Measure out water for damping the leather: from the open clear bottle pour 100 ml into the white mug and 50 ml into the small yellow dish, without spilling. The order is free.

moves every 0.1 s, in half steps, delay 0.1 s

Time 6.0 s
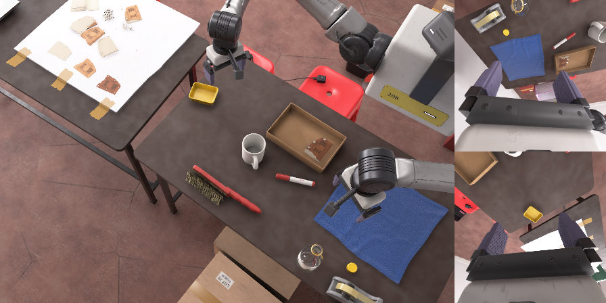C564 R495761439498600493415495448094e528725516 L572746334498600500457499590094e654711333

hold
R500496500 L500496500
R500488500e500488500 L500488500e500488500
R500476500e500476500 L500476500e500474500
R500464500e500464500 L500464500e500464500
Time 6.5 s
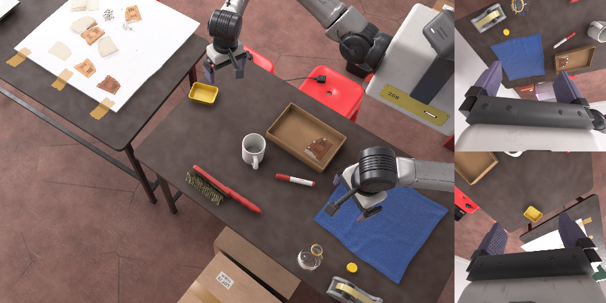C564 R495759439498600493415495448094e528724516 L572744334498600500457499590094e654710333

R500456500e500458500 L500456500e500460500
R500446500e502452498 L500446500e498454502
R498450500e500454498 L500450500e498454502
R498458500e500458500 L498458500e500458500
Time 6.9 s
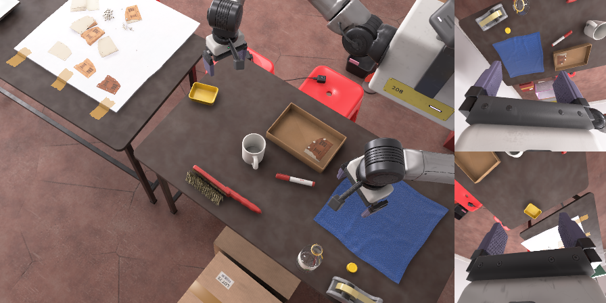C564 R495749439498600493415495448094e528715516 L572734334498600500457499590094e654701334

R500460500e500458500 L500462500e500458500
R502458500e500458500 L500458500e500458500
R500458500e500458500 L500456500e500458500
R500458500e500456500 L500458500e500458500
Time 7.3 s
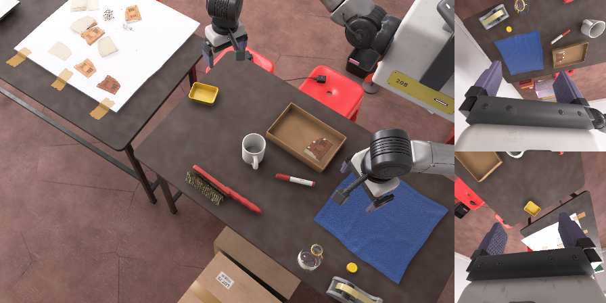C564 R495740439498600493415495448094e528706516 L572725334498600500457499590094e654692334

R500456500e500456500 L500458500e500458500
R500458500e500458500 L500458500e500458500
R500460500e500458500 L500458500e500458500
R500460500e500460500 L500460500e500458500
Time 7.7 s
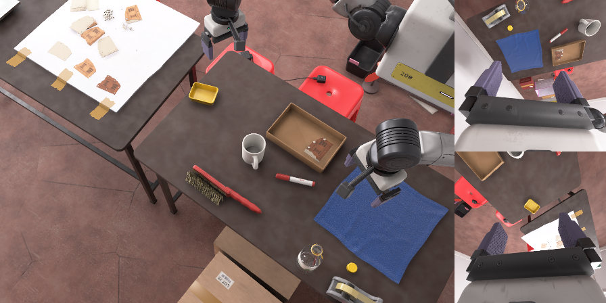C564 R495731439498600493415495448094e529696516 L572716334498600500457499590094e654683334

R500458500e500460500 L500460500e500458500
R500460500e500460500 L500462500e500460500
R500462500e500460500 L500460500e500460500
R500462500e500460500 L500462500e500462498
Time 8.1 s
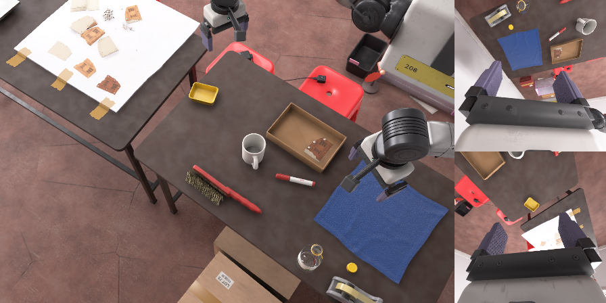C564 R495722439498600493415495448094e528688516 L572707334498600500457499590094e654674334

R500466500e498462502 L500466500e500462498
R500476500e498472502 L500478500e500468496
L500490500
hold
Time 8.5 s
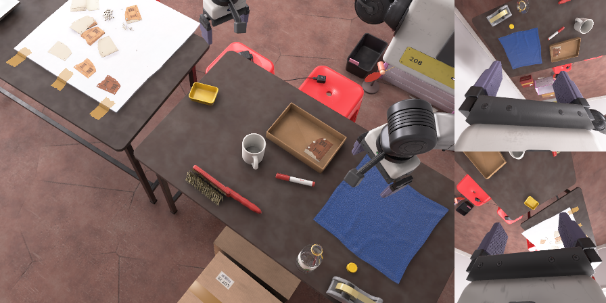C564 R495716439498600493415495448094e528680516 L572701334498600500457499590094e654666333

hold
hold
hold
hold
R500500500
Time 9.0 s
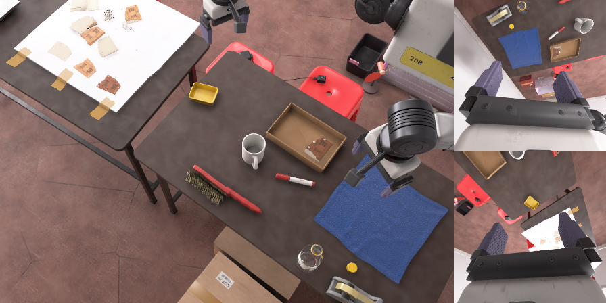C564 R495716439498600493415495448094e528680516 L572701334498600500457499590094e654666333

R498504498498500500500
R494514494496500498500
R490522490494500498500
R486530486492502498500e484534498
R484538482490502498500e480548500
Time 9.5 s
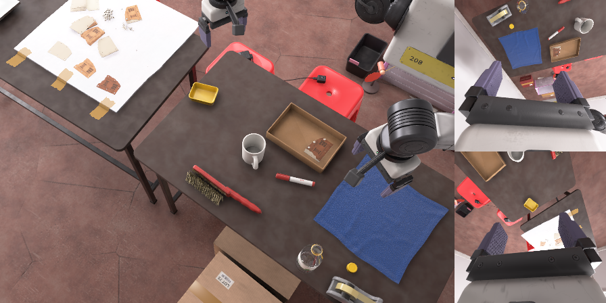C564 R493719438499600491415494448094e527682516 L572701334498600500457499590094e654666333

R482548478488502496500e478556498
R482554474486502494500e478562496
R482564468484502494500e478572494
R484572462482504494500e478576488
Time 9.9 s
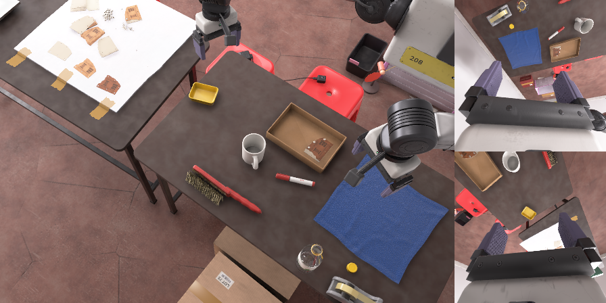C564 R490729433502598482414493450094e522694515 L572701334498600500457499590094e654666333

R486578456482504494500e480588488
R489582452480504494500e482592480
R493588444480504492500e486602478
R499594440480504490500e490604472
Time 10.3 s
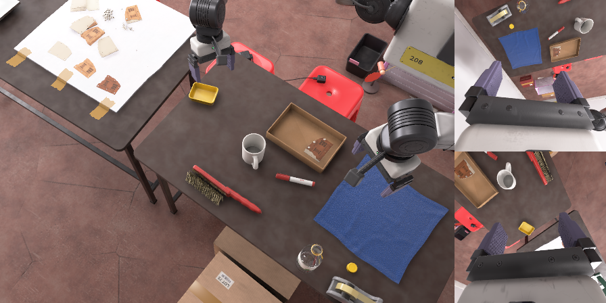C564 R486745424506595469412490453094e518712512 L572701334498600500457499590094e654666333

R507596432478504490500e496606466
R515600428478506490500e504610464
R523598424478506490500e510610458
R531596420478506490500e516608454
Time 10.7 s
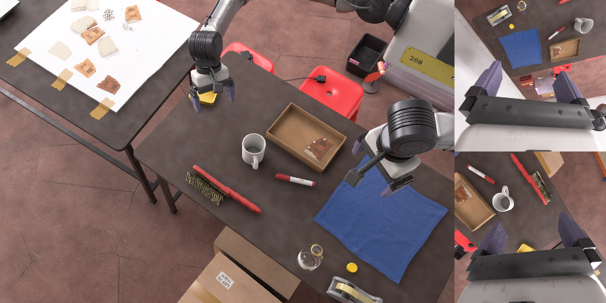C564 R488766410511588454410489458094e517735505 L572701334498600500457499590094e654666333

R541594414478504488500e523608448
R551588409480504488500e531606444
R559584407480504490500e537600442
R567578407480504490500e543596442
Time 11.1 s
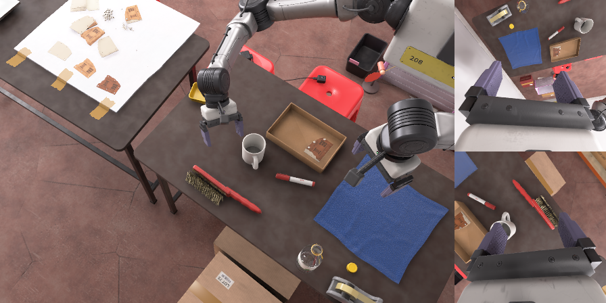C564 R496786392516578440408491463094e521758494 L572701334498600500457499590094e654666333

R573570407480504488500e549588439
R577560409482504488500e553580437
R581550411482504488500e555572437
R583542415482504490500e557566439
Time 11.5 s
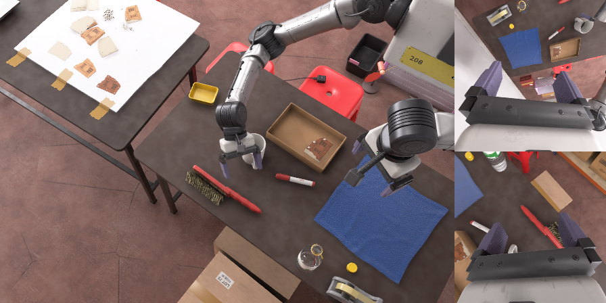C564 R511801372520567429406493466094e531777480 L572701334498600500457499590094e654665333

R583534419484504490500e559558441
R581526423486502490500e557550443
R579518429486502492500e555542447
R575512435488502492500e553534453
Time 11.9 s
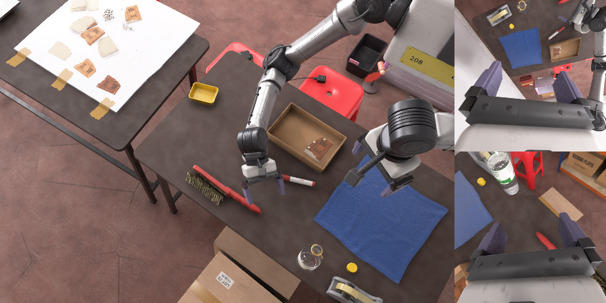C564 R528808354524557421405496469094e544790468 L572701334499600500457499590094e654666333

R569508443488502492500e550528457
R561504451490500494500e544524464 L500500500
R554500459492500496500
R544498468494500496500
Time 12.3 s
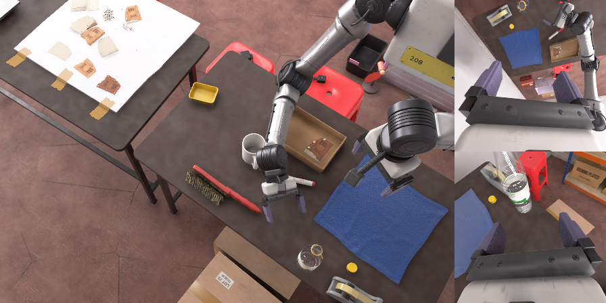C564 R543811341525548416405499470094e554796458 L572701334499600500457499590094e654666333

R532498474494500496500
R522498482
R512498492498500498500
R504498498
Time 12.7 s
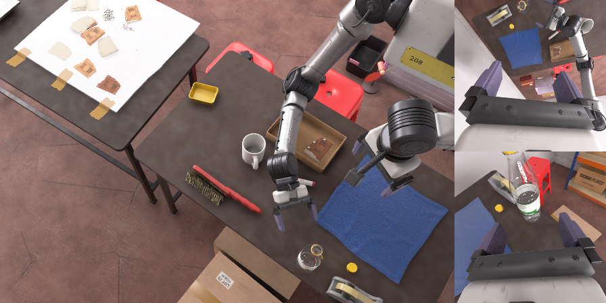C564 R551810335527544414405500470094e559798454 L572701334498600500457499590094e654666333

hold
R500500500
hold
R502502498498500500497
R504510488494502498497
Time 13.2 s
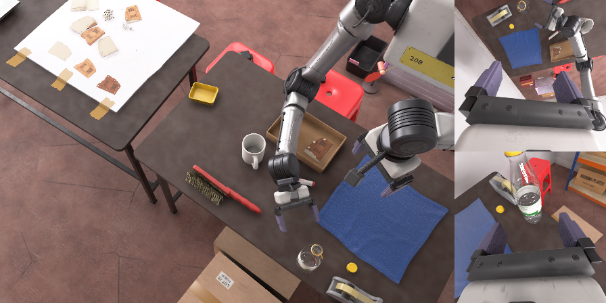C564 R551810335527544414405500470094e559799453 L572701334498600500457499590094e654666333

R510522478490502496497
R514532466486500496497
R516538458482500496497
R519538450482500494500
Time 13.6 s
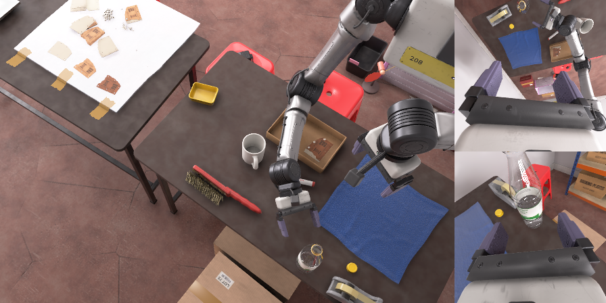C564 R553814331527537411404500471091e563800450 L572701334498600500457499590094e654666333

R521536446484500494496
R519528446
R517520448496500500500
R514514456
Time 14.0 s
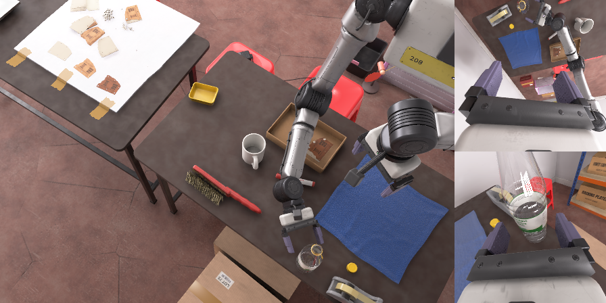C564 R557822320528526408404500471084e569799439 L572701334498600500457499590094e654666333

R512510464500500500497
R508508474
R504506482
R502502492
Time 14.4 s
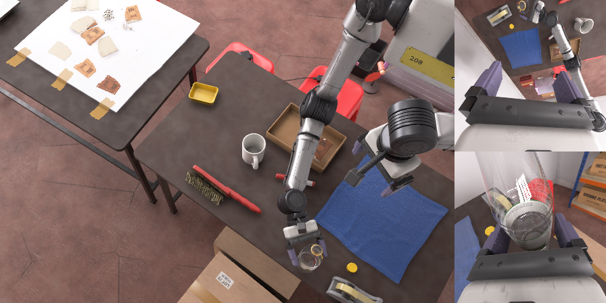C564 R560824311529526408404500470081e572797430 L572701334498600500457499590094e654666333

hold
hold
R500500500500500500497
R500500500500500500497
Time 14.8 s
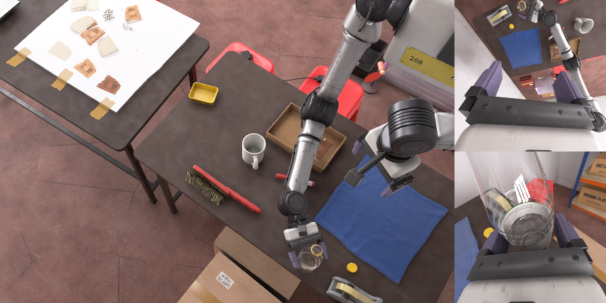C564 R560824310528526408404500471081e572796429 L572701334498600500457499590094e654666333

hold
hold
R500500500500500500497
hold
R500500500500500500497
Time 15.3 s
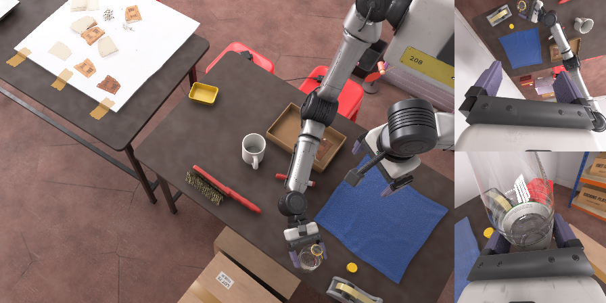C564 R560824310528526408404500471075e572796429 L572701334498600500457499590094e654666333

hold
R500500500500500500497
hold
R500500500500500500497
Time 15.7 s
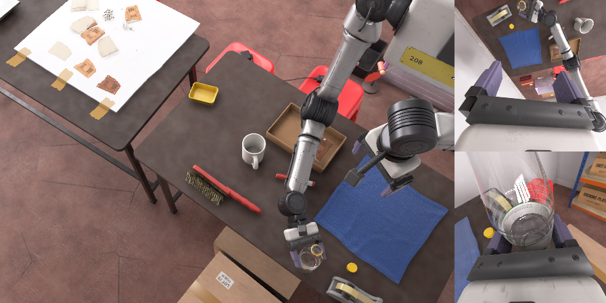C564 R560824310528526408404500471069e572796429 L572701334498600500457499590094e654666333

hold
R500500500500500500497
hold
R500500500500500500497
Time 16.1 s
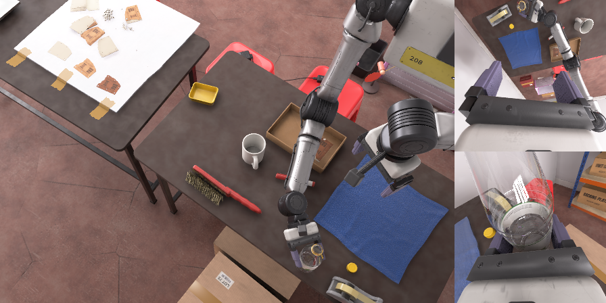C564 R560824310528526408404500471064e572796429 L572701334498600500457499590094e654666333

hold
R500500500500500500497
R500500500500500500497
R500500500500500500497
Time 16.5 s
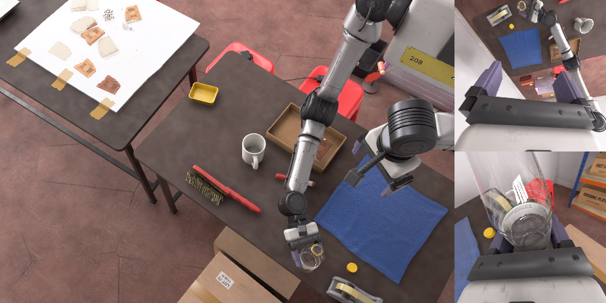C564 R560824310528526408404500471062e572796429 L572701334498600500457499590094e654666333

R500500500500500500497
R500500500500500500497
R500496500500500500497
R500480500500500500497
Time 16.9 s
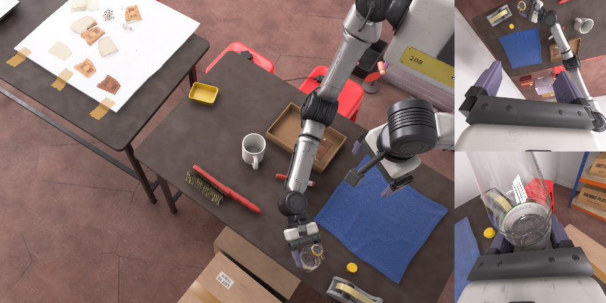C564 R560824310528526408404500471060e572796429 L572701334498600500457499590094e654666333

R496462502500500500497
R486446514500502504497
R472440532498506508497
R459442554498508512497
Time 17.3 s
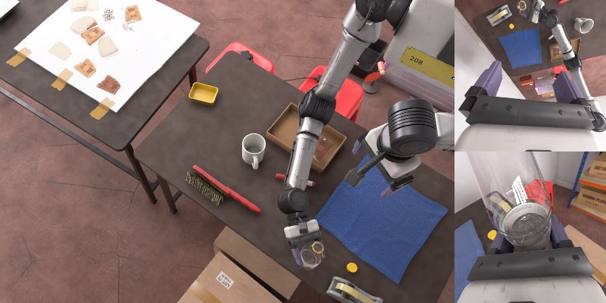C564 R559818312528527408404499471060e569797432 L572701334498600500457499590094e654666333

R449450569498510514497
R443456575498510516497
R441466577498510516497
R439478581498510516497
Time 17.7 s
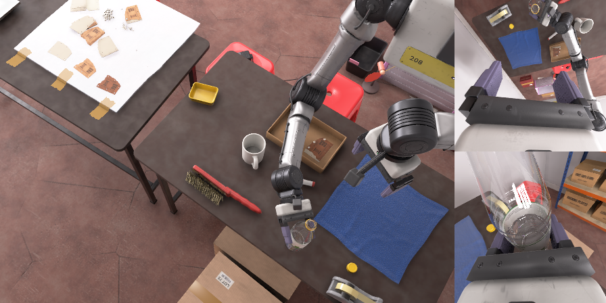C564 R549807325518528406403489478060e563799447 L572701334498600500457499590094e654666333

R437490583498510516497
R437496583498510516497e473492580
R437496583498510516497
R435496583498510516497
